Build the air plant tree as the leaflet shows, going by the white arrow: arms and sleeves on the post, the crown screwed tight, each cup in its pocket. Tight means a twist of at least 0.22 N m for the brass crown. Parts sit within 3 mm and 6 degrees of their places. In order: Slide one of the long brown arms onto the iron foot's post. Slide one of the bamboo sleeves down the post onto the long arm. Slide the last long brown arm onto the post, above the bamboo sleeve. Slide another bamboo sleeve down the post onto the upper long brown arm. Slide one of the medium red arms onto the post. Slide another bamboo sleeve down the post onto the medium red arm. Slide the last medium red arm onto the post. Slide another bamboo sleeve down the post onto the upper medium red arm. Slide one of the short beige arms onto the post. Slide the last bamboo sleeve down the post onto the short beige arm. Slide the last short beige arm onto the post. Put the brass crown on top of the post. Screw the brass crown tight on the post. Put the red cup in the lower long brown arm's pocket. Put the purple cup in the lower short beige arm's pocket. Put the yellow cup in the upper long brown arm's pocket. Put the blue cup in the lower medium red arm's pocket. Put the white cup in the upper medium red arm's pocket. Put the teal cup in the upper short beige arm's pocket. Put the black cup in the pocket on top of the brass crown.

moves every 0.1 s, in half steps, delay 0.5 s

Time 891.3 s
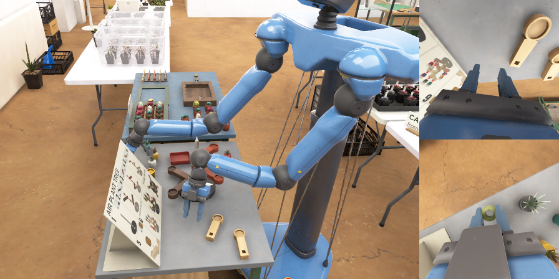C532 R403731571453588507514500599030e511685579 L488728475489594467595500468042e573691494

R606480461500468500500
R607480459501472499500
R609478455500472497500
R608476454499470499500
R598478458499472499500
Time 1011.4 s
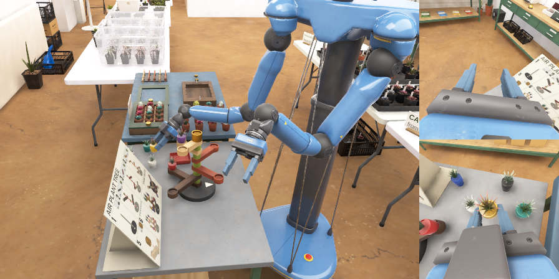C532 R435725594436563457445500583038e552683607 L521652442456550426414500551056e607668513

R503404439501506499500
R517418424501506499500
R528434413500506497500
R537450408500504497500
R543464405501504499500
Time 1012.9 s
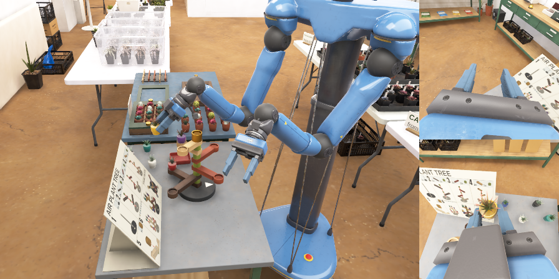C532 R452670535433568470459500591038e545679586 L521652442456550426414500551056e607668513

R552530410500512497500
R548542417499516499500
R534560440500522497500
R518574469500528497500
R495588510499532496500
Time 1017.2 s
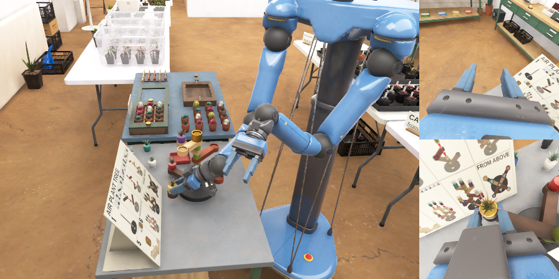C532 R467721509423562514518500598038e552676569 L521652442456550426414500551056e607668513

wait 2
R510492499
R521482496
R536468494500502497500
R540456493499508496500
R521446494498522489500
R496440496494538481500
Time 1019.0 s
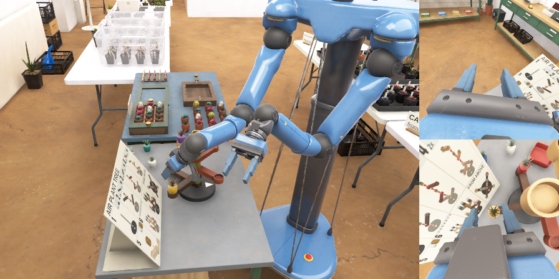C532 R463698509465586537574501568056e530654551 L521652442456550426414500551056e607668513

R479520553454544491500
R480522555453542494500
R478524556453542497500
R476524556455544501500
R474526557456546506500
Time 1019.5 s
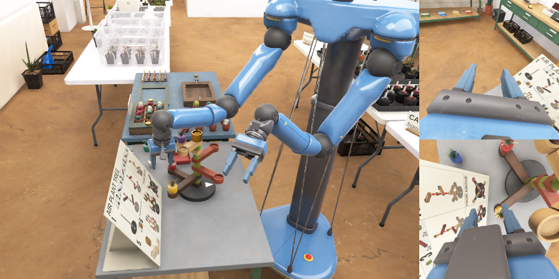C532 R455699520497599512596500527056e519655564 L521652442456550426414500551056e607668513

R470528558457548510500
R466528557463550513500
R463530557467552515500
R461534555475554515500
R457540554483558514500
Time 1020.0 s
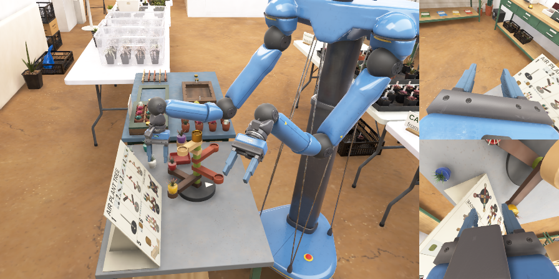C532 R449705533497596472599500489056e522666581 L521652442456550426414500551056e607668513

R455544545488556514500
R455548537491550511500
R463546516496532507500
R472540499500514506500
R480528491
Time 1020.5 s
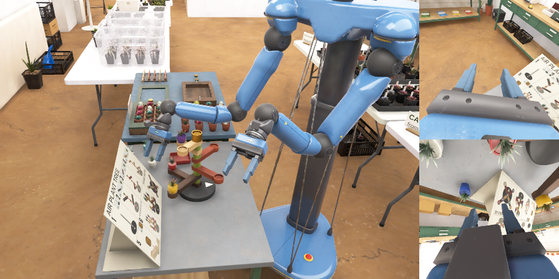C532 R439713549467580451582499443056e536677596 L521652442456550426414500551056e607668513

R490518493
hold
R499500499500500500500
hold
hold
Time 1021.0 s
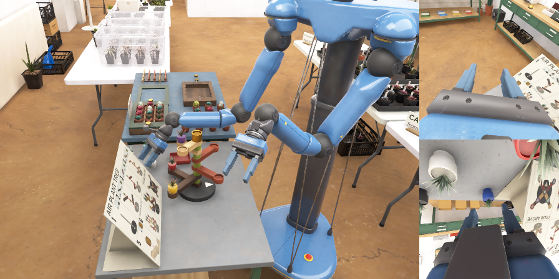C532 R428726556444573461556499417056e539678596 L521652442456550426414500551056e607668513

hold
R494508497
R487520493
R481538485
R472550479
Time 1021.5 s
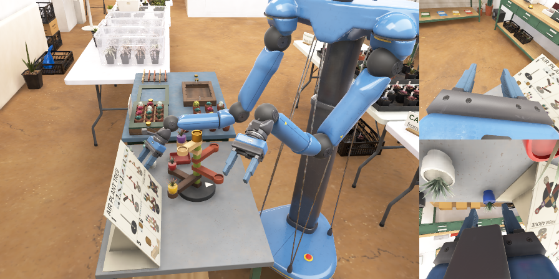C532 R427727555444573461556500417056e538678596 L521652442456550426414500551056e607668513

R470548479
R472538482
R481526488
R490514493
hold
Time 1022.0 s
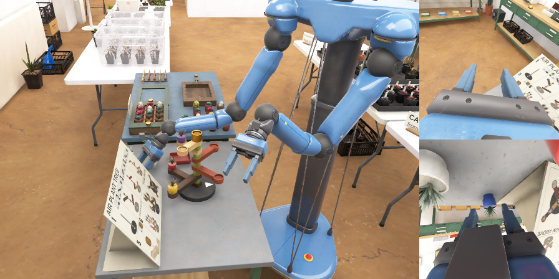C532 R423735552444573461556500417056e531674594 L521652442456550426414500551056e607668513

hold
R501500501500500500476
hold
hold
hold
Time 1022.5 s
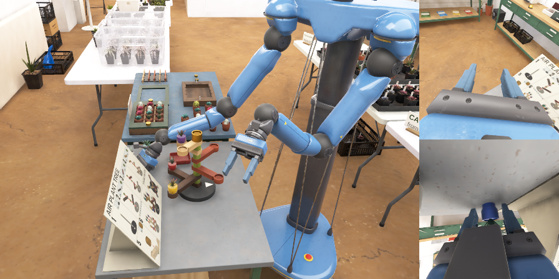C532 R418742549444573461556500417056e523669591 L521652442456550426414500551056e607668513

hold
hold
hold
R500498500500500500492
hold
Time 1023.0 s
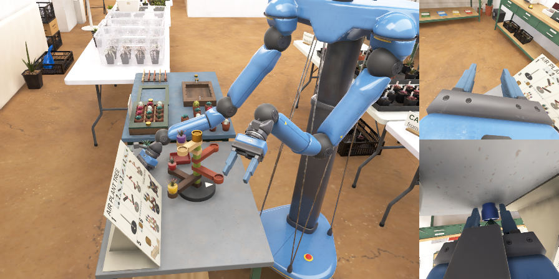C532 R418742549444573461556500417038e523669591 L521652442456550426414500551056e607668513

hold
R500488500
R500474500
R503454500501496499500
R503432500503488497500
R506424503506468492500
R511426506512448486500
R513430507515438486500
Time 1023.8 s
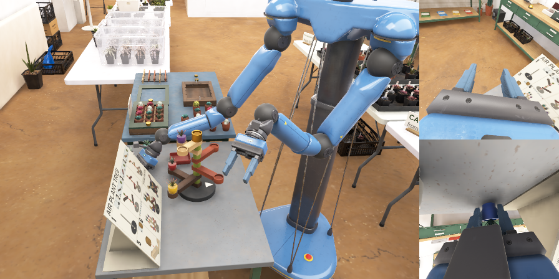C532 R418740549444573461556500417038e523669591 L521652442456550426414500551056e607668513

R514436509516434488500
R515442510519434488500
R515444513522434491500
R514444515521432494500
R514444515521432496500
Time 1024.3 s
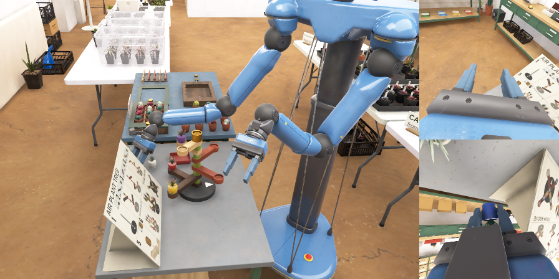C532 R420721550465581452581501442038e519667593 L521652442456550426414500551056e607668513

R512448513520434501500
R514452512520432503500
R514456506520432503500
R516460499518434505500
R517464492515432508500
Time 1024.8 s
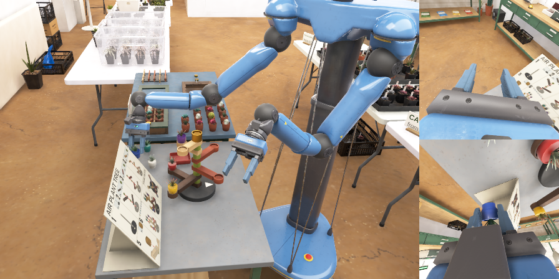C532 R423707553497590457600500494038e505654593 L521652442456550426414500551056e607668513

R519468488511432509500
R519472482510432510500
R520478478510432510500
R522484471507432510500
R524486464503432509500
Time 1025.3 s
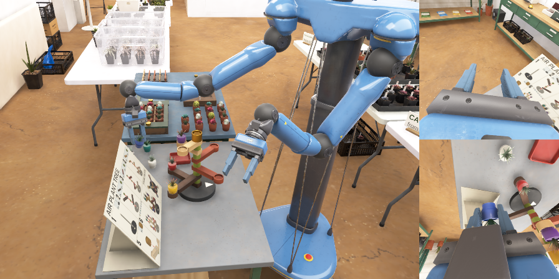C532 R428694554515597480579500561038e497641585 L521652442456550426414500551056e607668513

R527490458503432509500
R528494454501432507500
R528498449500432506500
R529500446500434506500
R533504442498434504500
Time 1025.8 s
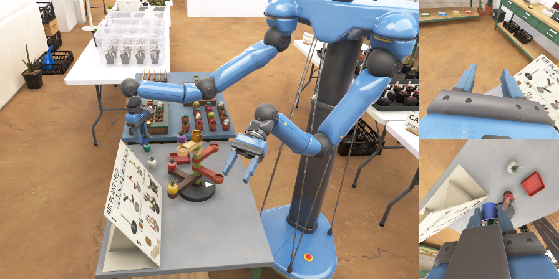C532 R433689547513599496526500597038e500642577 L521652442456550426414500551056e607668513

R534506437497434506500
R535510435497434503500
R535512432499434501500
R536514430499434501500
R539516430499434501500
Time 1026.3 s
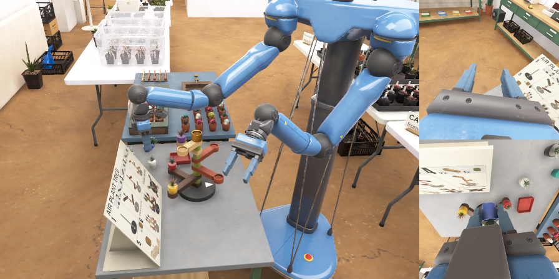C532 R441688535507600503468500595038e505645570 L521652442456550426414500551056e607668513

R542516433499436501500
R542514436500436500500
R546516441501434499500
R547514445501434499500
R548516452503434500500
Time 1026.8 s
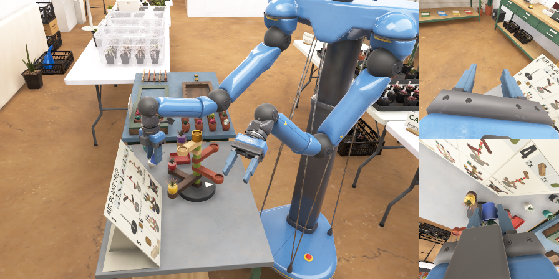C532 R451692516503600504418500557038e512647561 L521652442456550426414500551056e607668513

R549514459504434502500
R553514466507432502500
R556514475508432503500
R558514486511434506500
R562514499513436507500
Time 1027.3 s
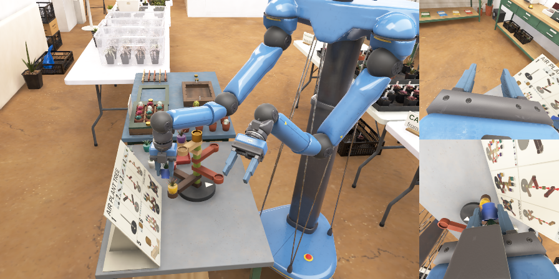C532 R463696499500600506400500498038e519646552 L521652442456550426414500551056e607668513

R565512513514438512500
R567512528514440515500
R567510542512446519500
R565506554512452522500
R563506561511454523500
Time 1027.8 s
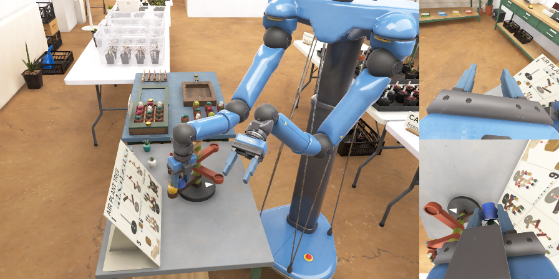C532 R480701493489599512426500433038e533655549 L521652442456550426414500551056e607668513

R563506561509456524500
R562506560506458524500
R559506554505460523500
R550504544504466519500
R537502534502474514500
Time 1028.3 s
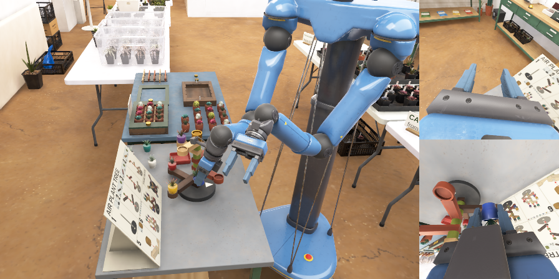C532 R498703505464593511468499405038e553674566 L521652442456550426414500551056e607668513

R523502522501484510500
R514502512500490506500
R507502504
R503500503
R500498500499500501500
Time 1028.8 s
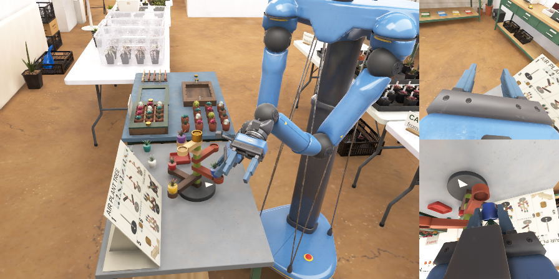C532 R512704517446584500501500400038e566683586 L521652442456550426414500551056e607668513

hold
hold
R501508501
R500516503
R500518503
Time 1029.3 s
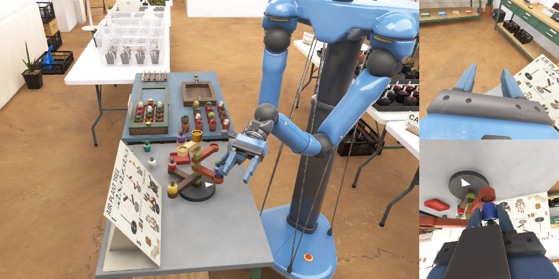C532 R514705520443582496507500400038e570684594 L521652442456550426414500551056e607668513

R501514501
R500510500
R497506500
R496504501
R497502500501500501500
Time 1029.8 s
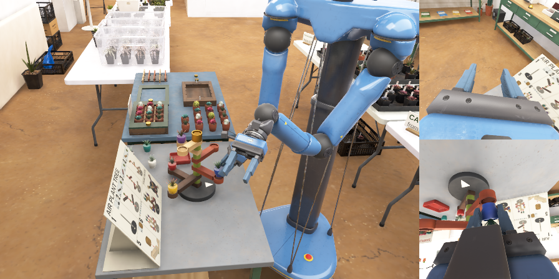C532 R514707520443582496507500400038e570684595 L521652442456550426414500551056e607668513

R499504499501500507500
R501504499500500511500
R504506502500500514500
R504506502498500516500
R503504500498500513500
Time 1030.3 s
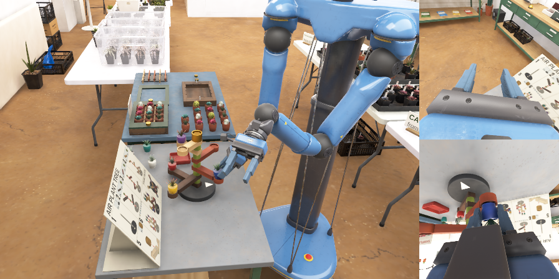C532 R514709520442582496507500400038e570685596 L521652442456550426414500551056e607668513

hold
R501500501500500503500
hold
hold
R500500500501500499518
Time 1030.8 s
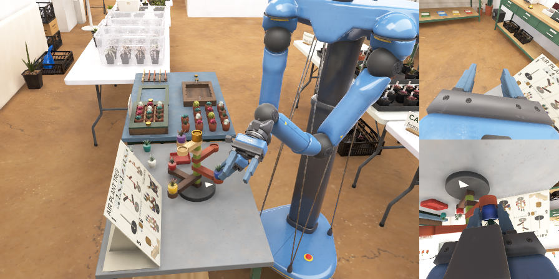C532 R514711520433574495507500400038e571685599 L521652442456550426414500551056e607668513

hold
hold
hold
hold
hold
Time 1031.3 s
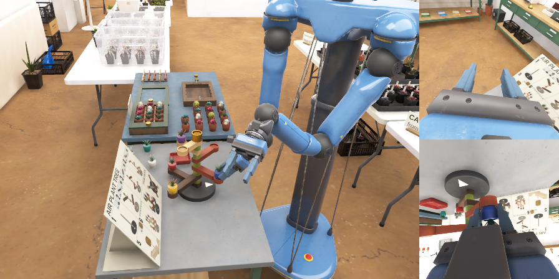C532 R514711520432573495507500400038e572685599 L521652442456550426414500551056e607668513

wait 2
R510490502
R521478502
R534460504
R538448514
R521440537
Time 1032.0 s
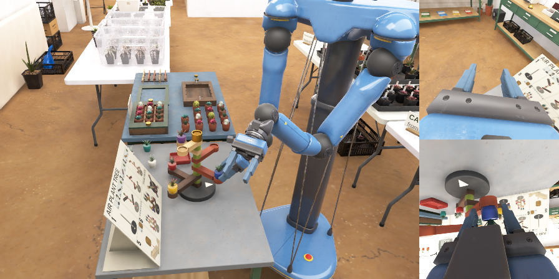C532 R514711520432573496507501400056e571685599 L521652442456550426414500551056e607668513

R498438562500504500500
R473448583500508500500
R455460592500512500500
R443480594500524497500
R438500591500534494500
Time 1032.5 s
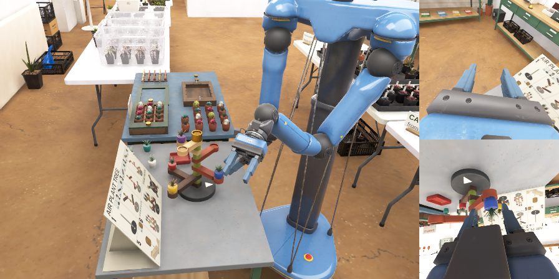C532 R521701523432573495507500400056e572685600 L521652442456550426414500551056e607668513

R435514586500542492500
R434524581500548492500
R434532579497552491500
R435536577497554491500
R435538574495554491500
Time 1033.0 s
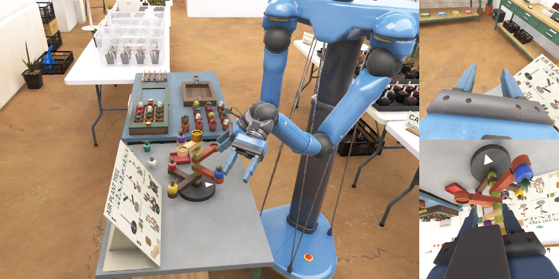C532 R509691548434575506490500400056e575685610 L521652442456550426414500551056e607668513

R436540569493554490500
R437542565489556488500
R440542562485556487500
R443540556479554484500
R443536551472552482500
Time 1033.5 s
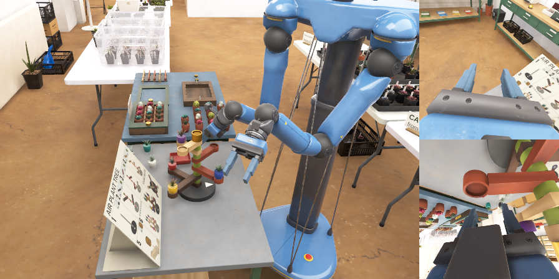C532 R493699568449581530450500414056e573685604 L521652442456550426414500551056e607668513

R445534544465550483500
R449530537459548486500
R452526528455544487500
R456522520451540491500
R457518513446538496500
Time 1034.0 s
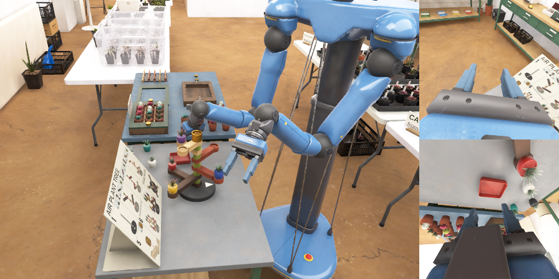C532 R475711585483592534411500454056e554683596 L521652442456550426414500551056e607668513

R459514509443536498500
R457510507442534502500
R457508507442534508500
R456506509442534511500
R456506509444534514500
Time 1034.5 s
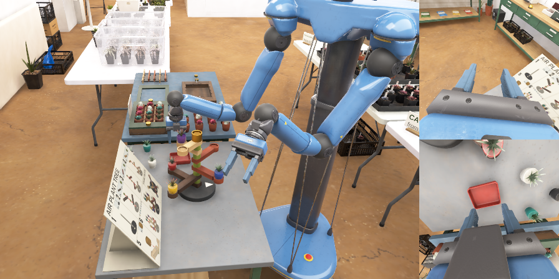C532 R462719592501600493400500494056e539679602 L521652442456550426414500551056e607668513

R455508504449534515500
R459512500456532517500
R466522488470522515500
R474530475486512508500
R482526475496504504500
